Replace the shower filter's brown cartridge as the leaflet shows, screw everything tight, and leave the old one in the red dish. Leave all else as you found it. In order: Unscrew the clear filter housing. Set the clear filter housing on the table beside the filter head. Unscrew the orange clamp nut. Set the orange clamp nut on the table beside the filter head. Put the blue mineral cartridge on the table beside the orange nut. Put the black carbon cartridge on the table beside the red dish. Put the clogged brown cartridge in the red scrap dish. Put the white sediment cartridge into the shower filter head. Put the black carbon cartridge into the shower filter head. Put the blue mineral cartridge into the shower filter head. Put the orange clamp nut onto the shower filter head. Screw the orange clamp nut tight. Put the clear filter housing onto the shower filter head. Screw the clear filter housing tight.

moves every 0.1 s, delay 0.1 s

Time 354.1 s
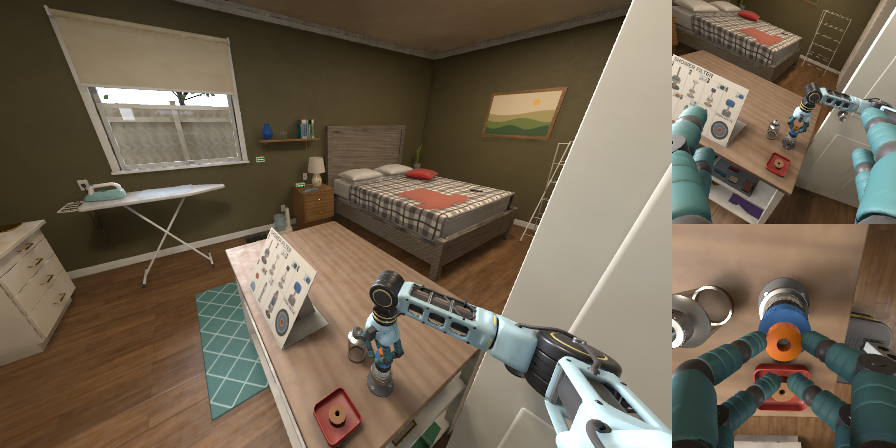C524 R530643350500600500558500419023t519481631i519520631m481510629r481489629e591588303 L423534280562527574579472445112t519566631i519434631m481434631r481566631e382590213

Rt500506498i499490497m500499500r500501500
Rt500507498i499488496m500498499r500503499
Rt500509497i499486495m500496498r500505498
Rt500510497i499484495m500494498r500506498
R500501500500506500500t500512496i499481493m500493497r500507497
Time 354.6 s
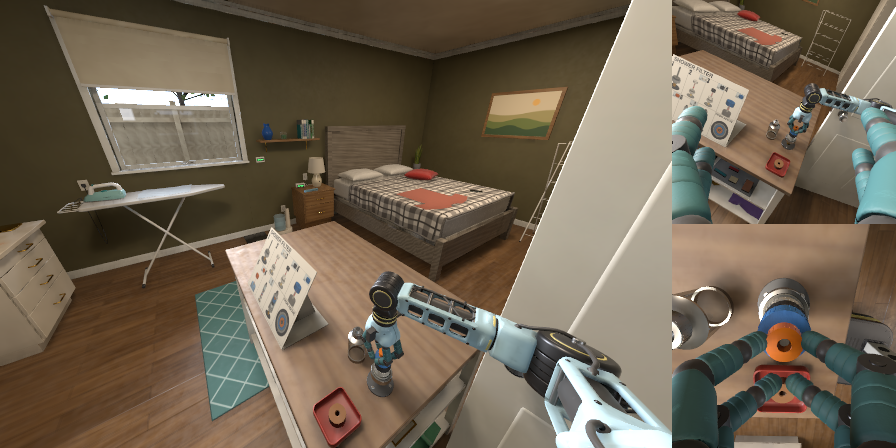C524 R530643350501600500558500419022t519481631i519520631m481507627r481492628e591588303 L423534280562527574579472445112t519566631i519434631m481434631r481566631e382590213

R499500501500516501500i499480492m500493497r500507497
R498500504500533501500t500512496i499480492
R498500506500550501500t500511496i499481493m500496498r500504498
R499501508500562500500t500510497i499482494m500497499r500503499
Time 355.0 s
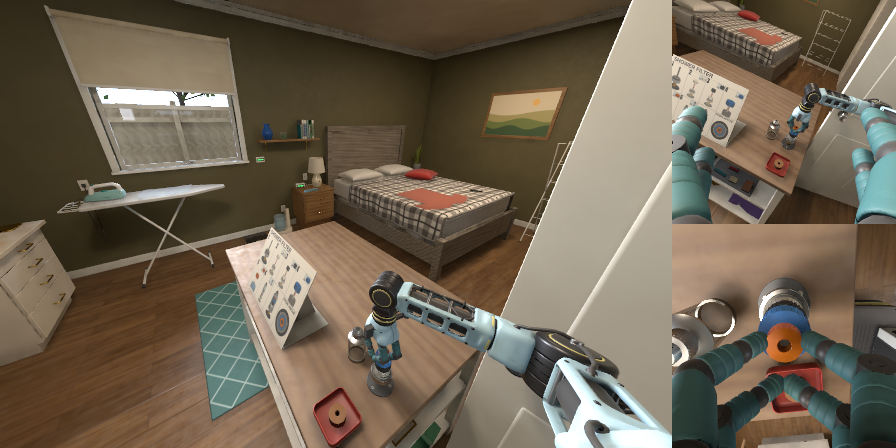C524 R530643351500600500529500404021t519482631i519519631m481506627r481494627e590590303 L423534280562527574579472445112t519566631i519434631m481434631r481566631e382590213

R501501510500568500500i499483494r500502499
R502501510500571500500i499483494m500498499
R505501509500572500500t500509497i498484494r500502499
R507501508500571500500i498484494m500499499r500501499
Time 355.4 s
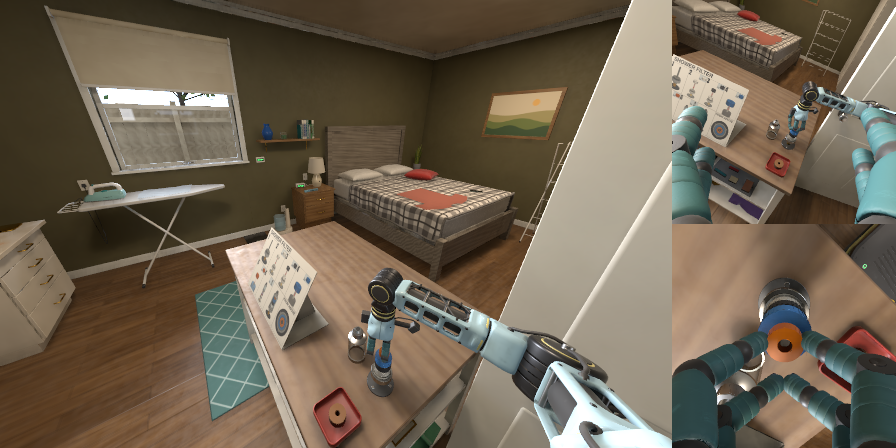C524 R530644355500600500449500414022t518482631i519520631m481506627r481493627e587593304 L423534281562527574579472445112t519566631i519434631m481434631r481566631e382590214

R508501506500571500500i498485494
R510500505500571500500i498484494
R511500503501571500500i498482494m500497499r500503499
R511501500501571500500t500511497i498480493m500495498r500505498
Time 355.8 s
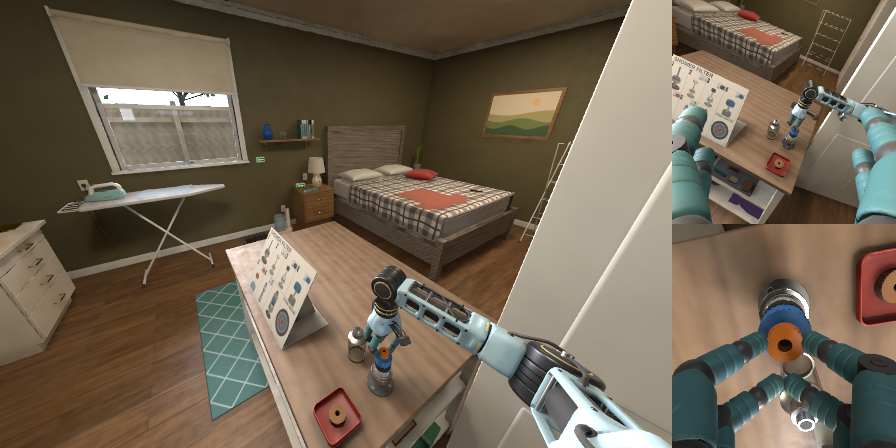C524 R533644356500600500402499480022t518482631i519520631m481507627r481493627e587595302 L423534280562527574579472445112t519566631i519434631m481434631r481566631e382590213

R511500498501571500500t500512496i498479492m500494497r500506497
R510501496500572500500i498480492
R510501494500572500500t500511496i498481493m500496498r500504498
R508501493500571500500i498482494
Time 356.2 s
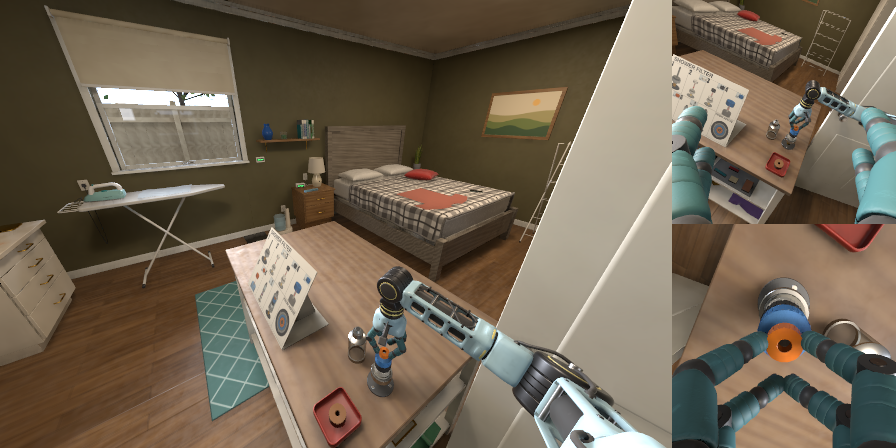C524 R536644355500600500421499561021t518482631i519519631m481506627r481493627e588598299 L423534280562527574579472445112t519566631i519434631m481434631r481566631e382590213

R507500491500571500500t500510497i498482494m500497499r500503499
R505500490500571500500i498482494
R503501489500571500500t500511497i498481493e501507493
R501501489500571500500i498482493e503501496
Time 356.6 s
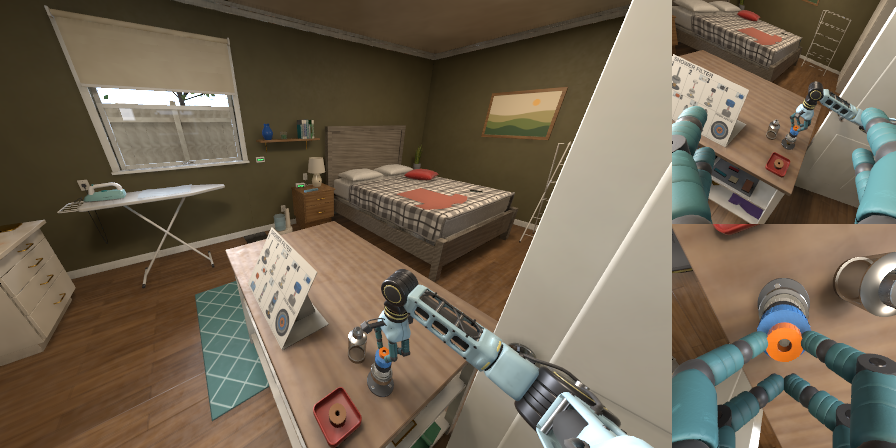C524 R538644352500600501492499600021t518481631i519519631m481506627r481493627e588602295 L423534280562527574579472445112t519566631i519434631m481434631r481566631e382590213

R499501489500571500500t500510497i498483494m500497499r500503499e503499498
R496501490500572500500i498484494m500498499r500502499e502498500
R494501491500572500500t500509497i498485494m500499499r500501499e499500501
R493500493500571500500i498485495m500499500r500501500e497502501
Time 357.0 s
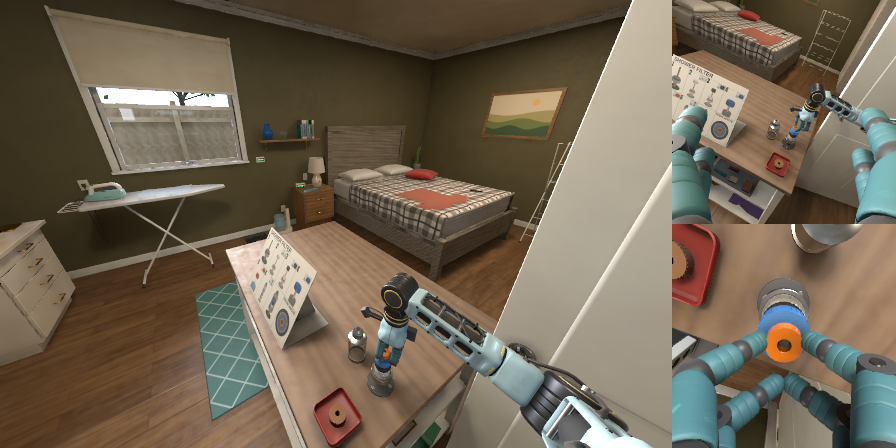C524 R536644349501600501577499564022t518481631i519519631m481506627r481493627e589602295 L423534280562527574579472445112t519566631i519434631m481434631r481566631e382590213

R492501494500571500500t500508497i498486495e496501503
R491501496499567500500t501509497i498485495e493503503
R492500498500559501500i497484495m500498499r500502499
R494500499500544501500t500510497i497483494m500497498r500503498
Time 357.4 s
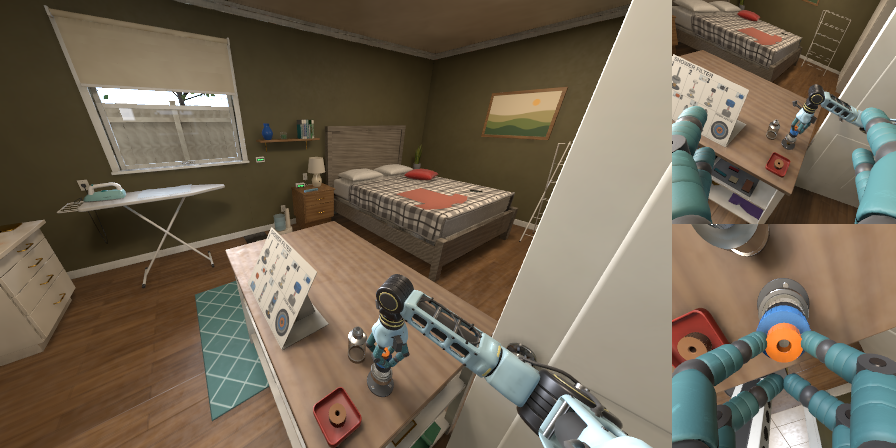C524 R534644348501600500600499500022t519481631i519519631m481507628r481492628e587603295 L423534280562527574579472445112t519566631i519434631m481434631r481566631e382590213

R497500499500526500500i497483494
Ri497483494
Rt500511497i497483494m500497499r500504499
Rt500512496i497481493m500496498r500505498
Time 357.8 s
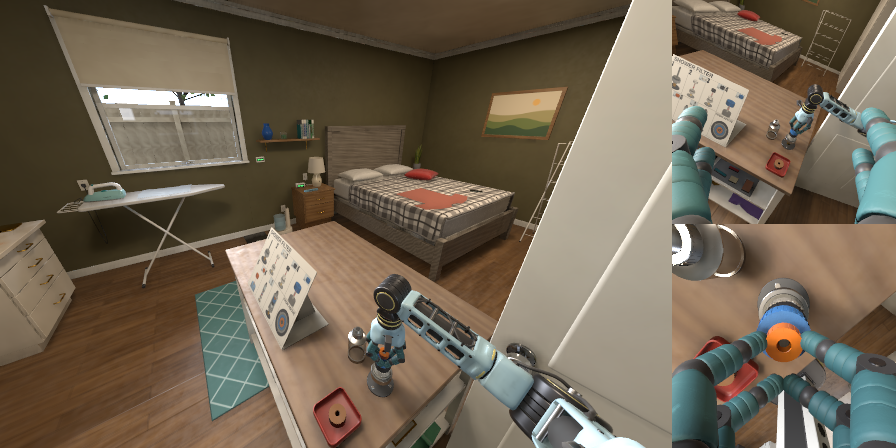C524 R533644348501600500597499478022t519481631i519519631m481506627r481493627e585605295 L423534280562527574579472445112t519566631i519434631m481434631r481566631e382590213

Ri497481493m500495498
Rt500509497i498486495m500496498r500503498
R500500499500497500500t500503499i499495498m500499499r500501499
R501500498500494500500t500499500i500501500m500501500r500499500
R503500498500487500500t500497500i500503500m500504500r500497500
R504500498500478500500t500495500i500505500m500505501r500495501
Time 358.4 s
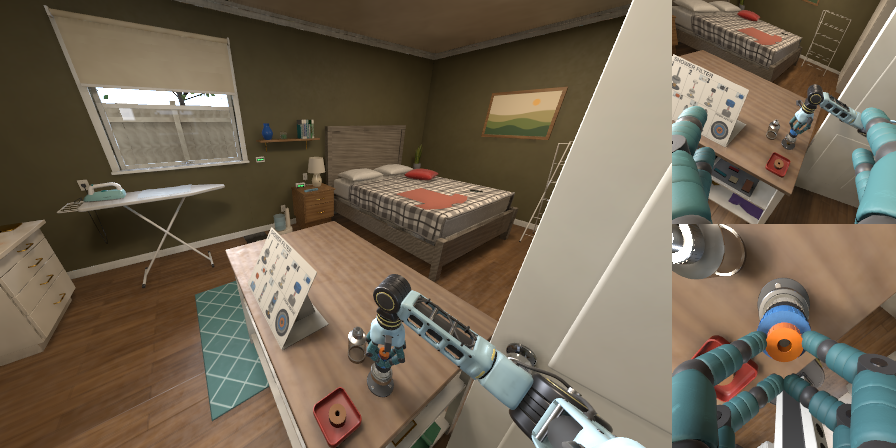C524 R533644348501600500598499482024t519480631i519521631m481507627r481492627e586604295 L423534280562527574579472445112t519566631i519434631m481434631r481566631e382590213

R507500499500462500500t500491500i500508500m500514503r500486503
R509499500500446500500t500494500i500505500m500515503r500485503
R510499502500436500500t500498500i500502500m500513503r500487503
R510499504500432501500m500508502
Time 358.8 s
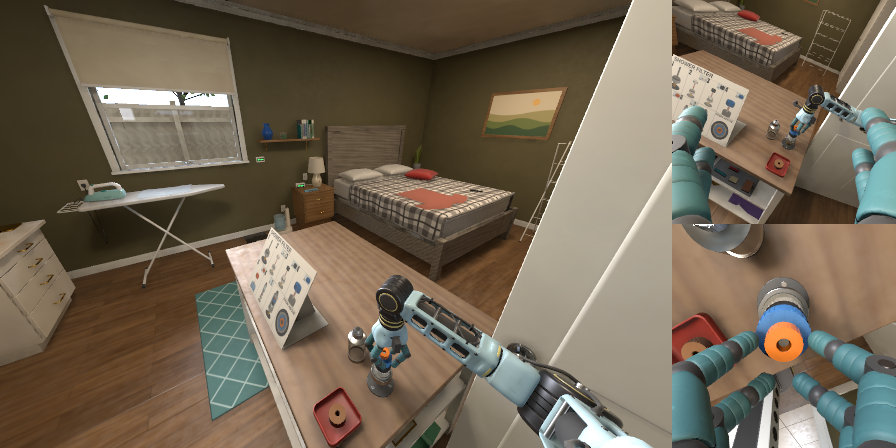C524 R535644348501600500596499530039t519472631i519527631m481520630r481480630e590600295 L423534280562527574579472445112t519566631i519434631m481434631r481566631e382590213

R509499506499431501500m500505501r500495501
R508499507499430500500
R505499509500430500500
R503499510500430500500
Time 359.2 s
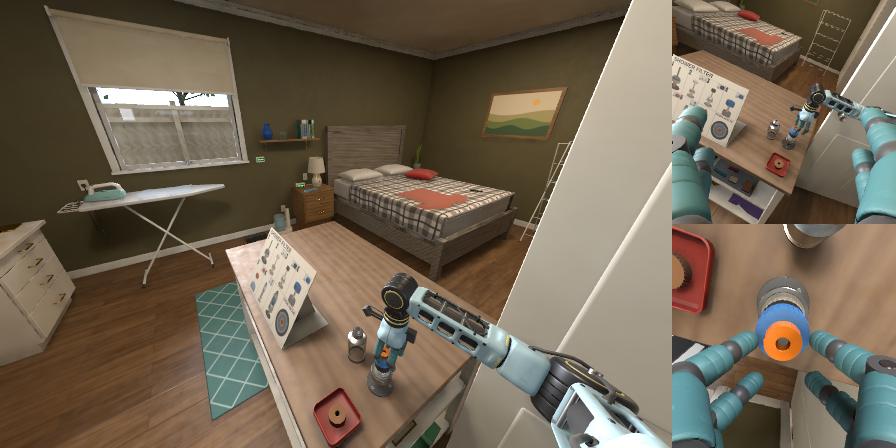C524 R538644350500600500543500590037t519473631i519527631m481526631r481474631e593594297 L423534280562527574579472445112t519566631i519434631m481434631r481566631e382590213

R501499510500430500500
R499499510500430500500
R497499509500430500500
R494499508500430501500
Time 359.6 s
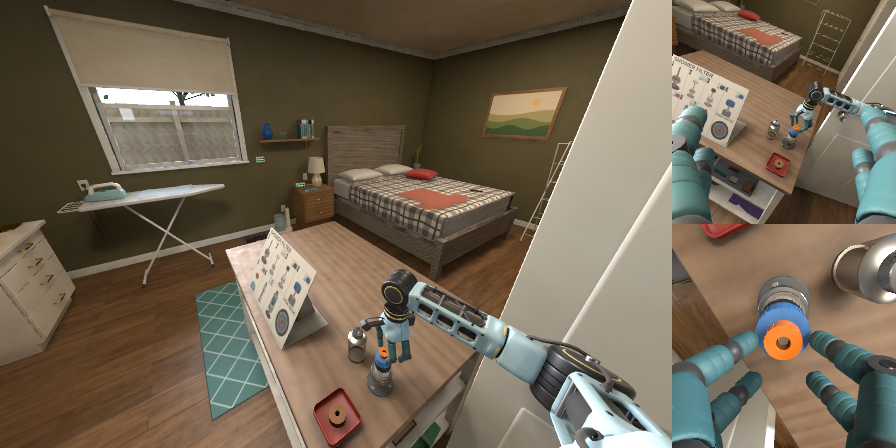C524 R538644354500600500462500593037t519473631i519527631m481526631r481474631e592592300 L423534280562527574579472445112t519566631i519434631m481434631r481566631e382590213

R493499506500430501500
R492499504500430500500
R491499503501430500500
R489499501501430500500
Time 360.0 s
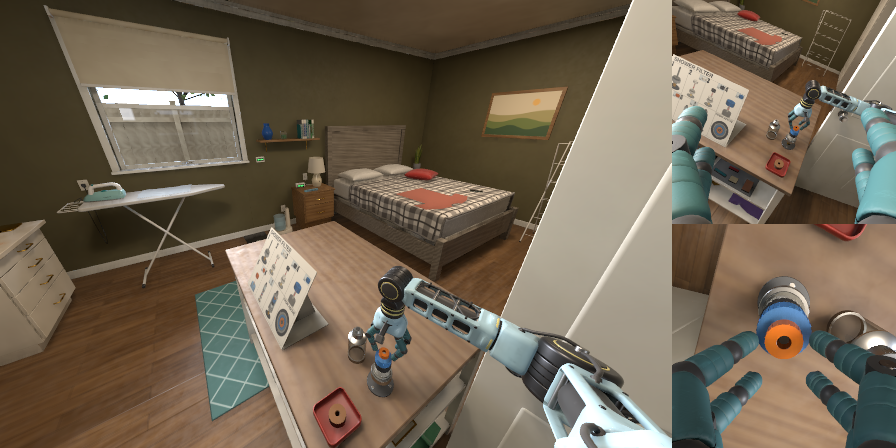C524 R535644356500600500406500535037t519473631i519527631m481526631r481474631e590590303 L423534280562527574579472445112t519566631i519434631m481434631r481566631e382590213

R489499498500430500500
R490499496500430500500
R491499494500430500500
R492499492500430500500
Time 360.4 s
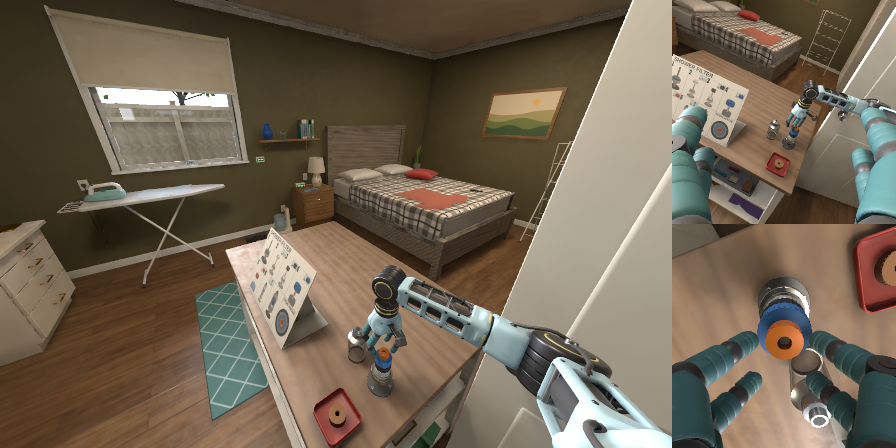C524 R532644356500600500411500454037t519473631i519527631m481526631r481474631e588589304 L423534280562527574579472445112t519566631i519434631m481434631r481566631e382590213

R494499491500430500500
R495499490500432500500
R497499490500438500500
R499499491500448500500
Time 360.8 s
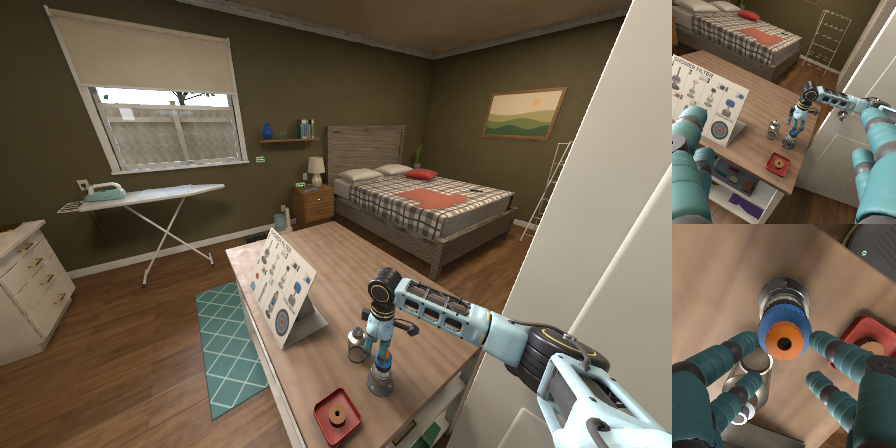C524 R529643353500600500473500404037t519473631i519527631m481526631r481474631e589588305 L423534280562527574579472445112t519566631i519434631m481434631r481566631e382590213

R500499493500466500500
R501499496500483500500
hold
hold
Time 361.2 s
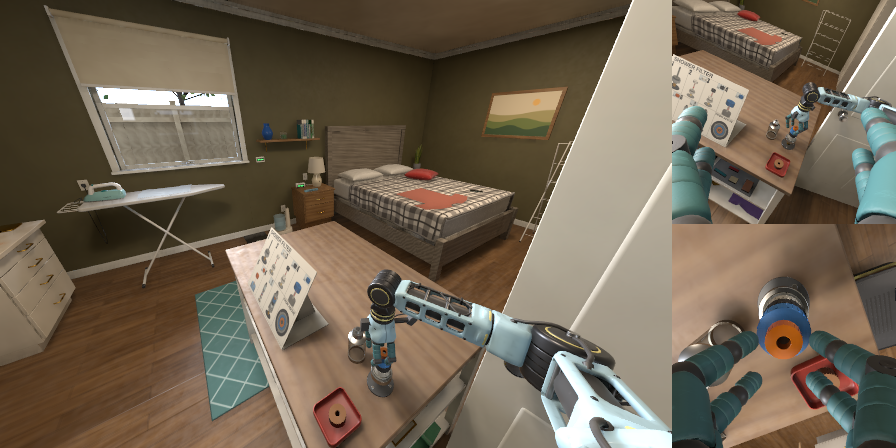C524 R529643351500600500512500401037t519473631i519527631m481526631r481474631e590587305 L423534280562527574579472445112t519566631i519434631m481434631r481566631e382590213

hold
R500500500500502500500t500506500i500495500m500495500r500505500
R500500500500503500500t500510500
R500500500500504500500t500505500i500495500r500505500
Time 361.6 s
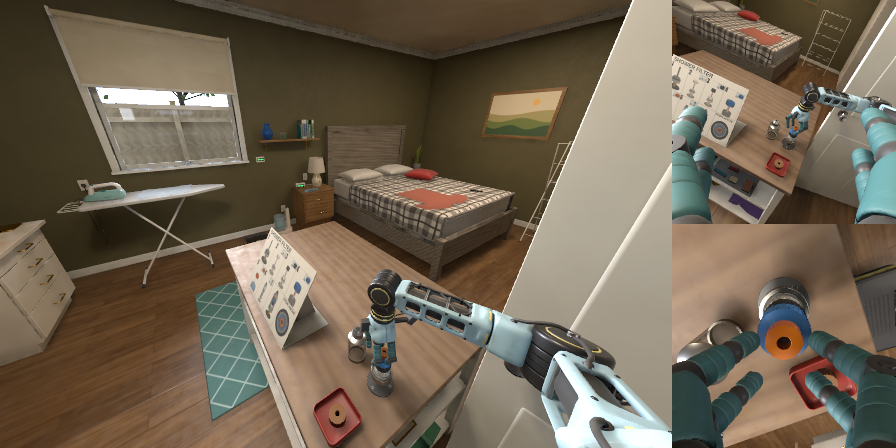C524 R529643352500600500511500401029t519478631i519524631m481523631r481477631e590587305 L423534280562527574579472445112t519566631i519434631m481434631r481566631e382590213

R500499500500506500500t500505500i500495500m500495500r500505500
R501499500500512500500t500500499i500495500m500495500r500505500
R501499502500522500500t500501500i500499500m500498500r500502500
R502500505500539500500t500512496i500483494m500485494r500516494
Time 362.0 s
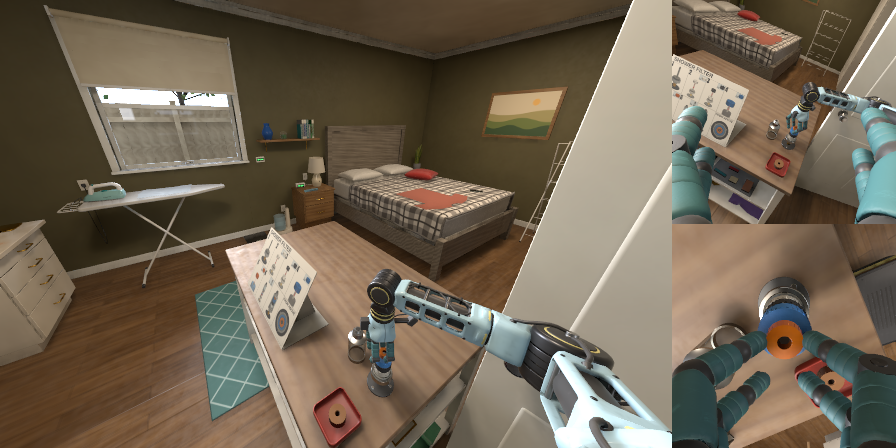C524 R529643352500600499497500400025t519480631i519521632m481518631r481482631e589587305 L423534280562527574579472445112t519566631i519434631m481434631r481566631e382590213

R503500507500555500500t500523490i500469484m500471485r500529485
R504500508500566500500t500527486i500462477m500466478r500535478
R506499508501570500500t500523489i500466481m500480488r500520488e498503500
R508499506501572500500t500522490i500468483m500484491r500516491e500502499
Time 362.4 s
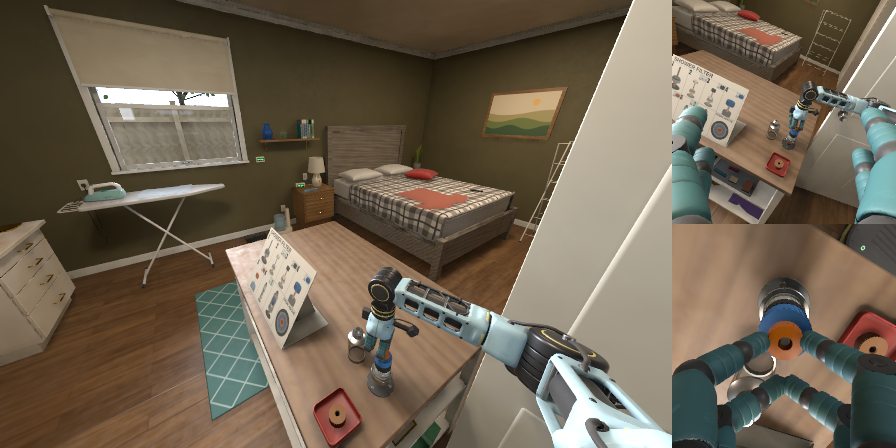C524 R531643355500600500425500433020t519483630i519519631m481505625r481495626e588589305 L423534280562527574579472445112t519566631i519434631m481434631r481566631e382590213

R510499504501572500500t500520492i500469485m500486493r500514493
R510499503500572500500t500519493i500471487m500487494r500513494
R511499501500572500500t500518493i500472487m500488494r500512494
R511499498500572500500t500517494i500474489m500490495r500510495
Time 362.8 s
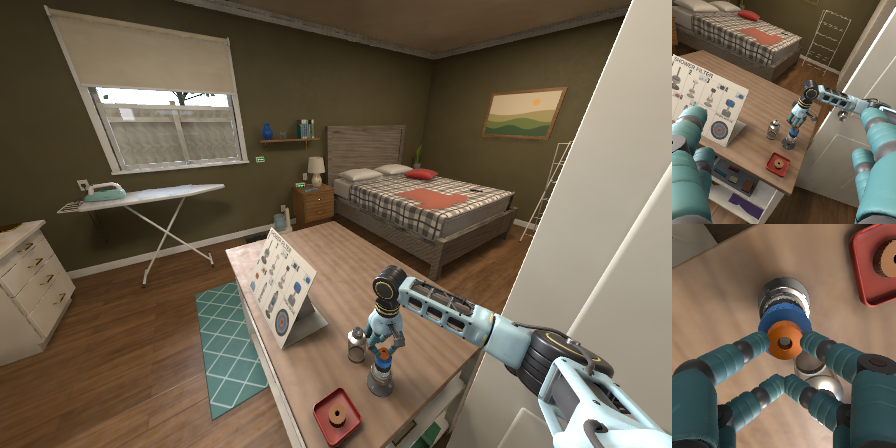C524 R534643356500600500400500502021t519482631i519519631m481506626r481495627e589590303 L423534280562527574579472445112t519566631i519434631m481434631r481566631e382590213

R511499496500572500500t500516494i500477490m500492496r500508496
R510499494500572500500t500514495i500479491m500494497r500506497
R508500492500572500500i500480493m500495498r500505498
R507500491500572500500t500513496i500481493m500496498r500504498
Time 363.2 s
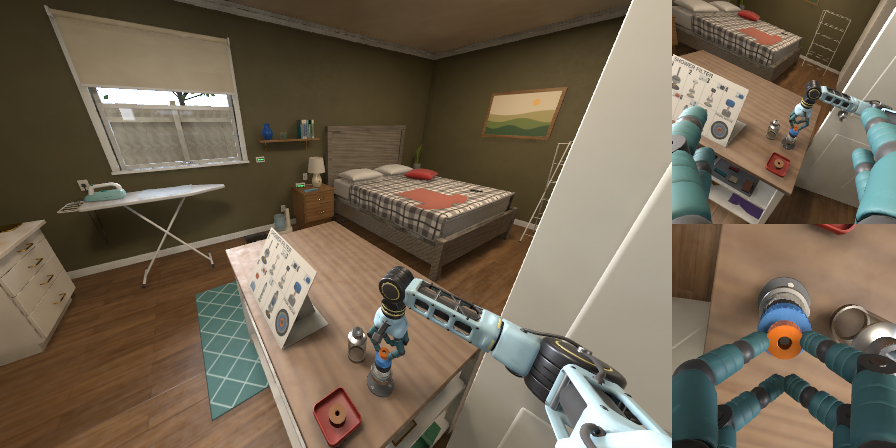C524 R537643355500600500436500577021t519482631i519519631m481506627r481494627e592591301 L423534280562527574579472445112t519566631i519434631m481434631r481566631e382590213

R505500490500572500500t500512496i500482493r500503498
R503500489500572500500i500483494m500497499r500503499
R500500489500572500500t500512496i500484494m500498499r500502499e501507494
R498500489500572500500t500511496
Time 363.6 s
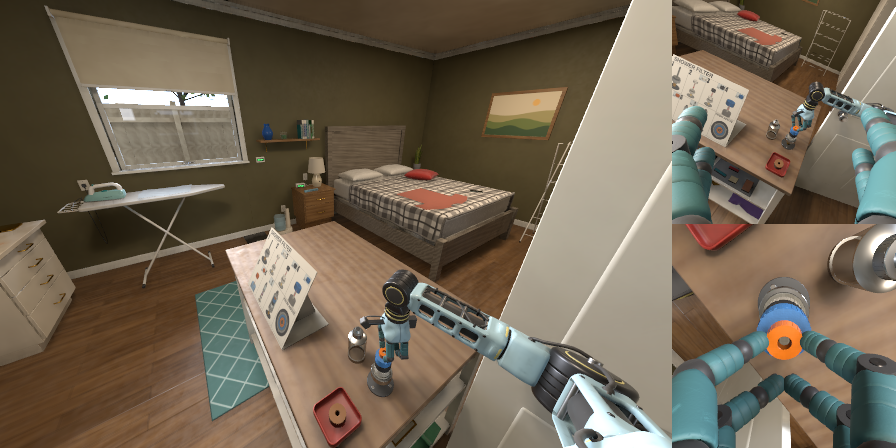C524 R538644351500600500516500599022t519482631i519519631m481506627r481493627e593593298 L423534281562527574578472445112t519566631i519434631m481434631r481566631e382590214

R496499490500573500500r500502499
R494500491500573500500m500498499
R492500492500572500500
R491500494500572500500
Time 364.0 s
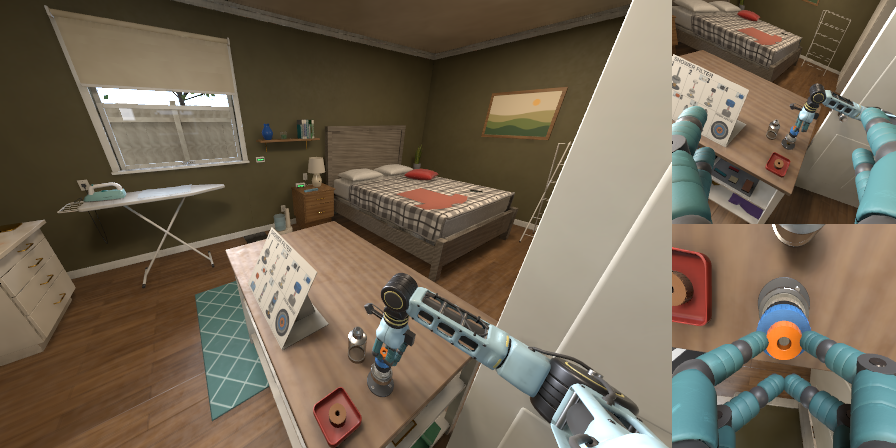C524 R536644348500600500585500553022t519481631i519519631m481507627r481493627e591598296 L423534280562527574579472445112t519566631i519434631m481434631r481566631e382590213

R491500496500571500500t500512496i500483494m500497498r500504498
R491500498500564500500
R493500500500554500500
R496500500500535500500t500513496i500482493m500495498r500505498
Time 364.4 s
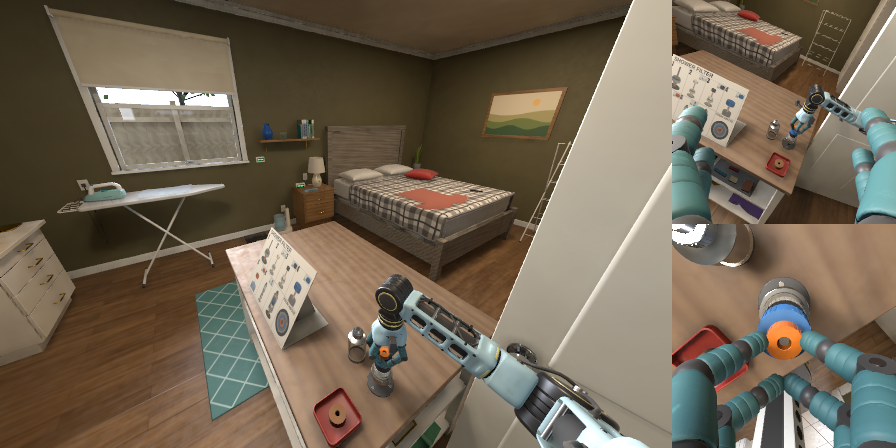C524 R533644348500600500598500479022t519481631i519519631m481507627r481494627e586605294 L423534280562527574579472445112t519566631i519434631m481434631r481566631e382590213

Rt500514495i500481493
hold
hold
hold
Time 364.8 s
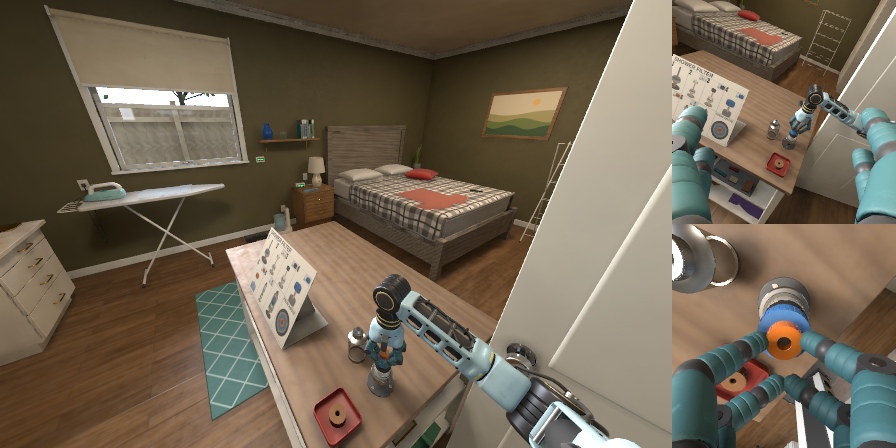C524 R532644348500600500593500464021t519481631i519519631m481506627r481494627e584606294 L423534280562527574579472445112t519566631i519434631m481434631r481566631e382590213

R501499498500498500500t500510497i500486495m500497499r500503499
R502499498500495500500t500503499i500495498m500499499r500501499e503496503
R503499498500487500500t500499500i500501500m500501500r500499500e505493503
R504499498500478500500t500497500i500503500m500503500r500497500
R507499499500461500500t500495500i500505500m500505500r500495500
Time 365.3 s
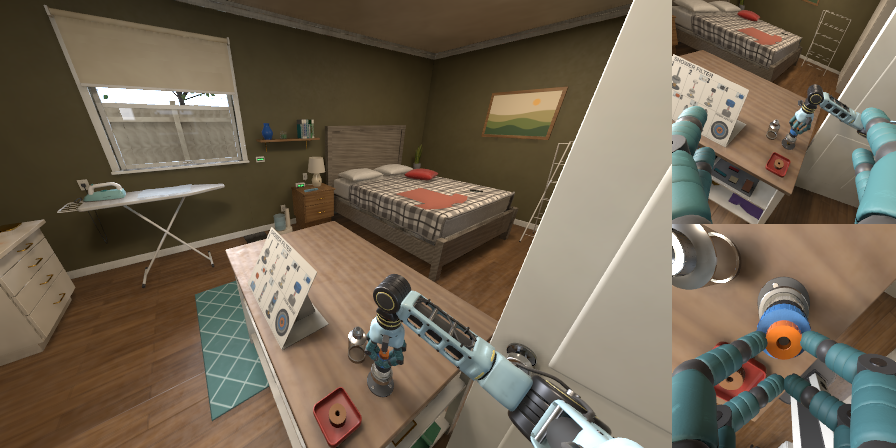C524 R533644348500600500596500473024t519480631i519520631m481508627r481493627e586604295 L423534280562527574579472445112t519566631i519434631m481434631r481566631e382590213

R509500499500445500500t500492500i500509500m500514503r500486503
R511500501500434500500t500494500i500505500m500515503r500485503
R511499503500430500500t500498500m500513503r500487503
R510499505500428500500m500508502r500492502
